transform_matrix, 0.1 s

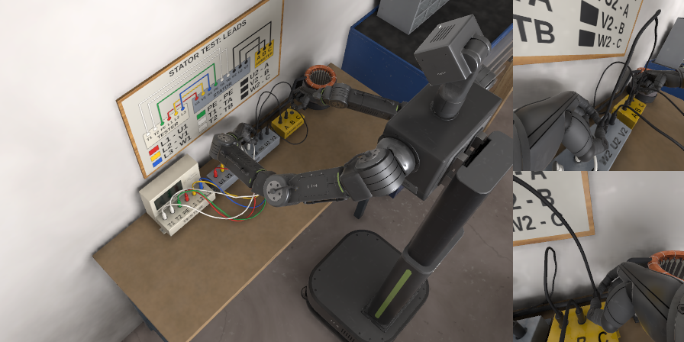R 570 -56 939, 34 64 -69, 88 -47 0, 2, tips 16 28 91, 16 48 92, 6 38 52, -8 36 47, -18 35 43. L 563 136 940, -42 -64 -64, -86 50 7, 2, tips 13 -29 91, 16 -48 93, 6 -38 53, -8 -36 47, -18 -35 43. Base. Camera -161 885 2383, 37 -38 -85, -71 -70 1
right matrix: 0.324 0.883 0.339 0.570 0.612 -0.469 0.637 -0.056 0.722 0.002 -0.692 0.939; gripper: 0.002; thumb: 0.016 0.028 0.091; index: 0.016 0.048 0.092; middle: 0.006 0.038 0.052; ring: -0.008 0.036 0.047; little: -0.018 0.035 0.043
left matrix: -0.278 -0.862 -0.424 0.563 -0.581 0.503 -0.640 0.136 0.765 0.068 -0.640 0.940; gripper: 0.002; thumb: 0.013 -0.029 0.091; index: 0.016 -0.048 0.093; middle: 0.006 -0.038 0.053; ring: -0.008 -0.036 0.047; little: -0.018 -0.035 0.043
base: 0.000 0.000 0.000

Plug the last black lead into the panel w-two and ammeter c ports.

right matrix: 0.324 0.883 0.340 0.570 0.612 -0.469 0.637 -0.056 0.722 0.001 -0.692 0.937; gripper: 0.000; thumb: 0.018 0.046 0.079; index: 0.019 0.032 0.082; ring: -0.008 0.035 0.047; little: -0.018 0.034 0.044
left matrix: -0.278 -0.862 -0.423 0.564 -0.583 0.502 -0.639 0.136 0.763 0.069 -0.643 0.938; gripper: 0.000; thumb: 0.017 -0.048 0.079; index: 0.020 -0.030 0.080
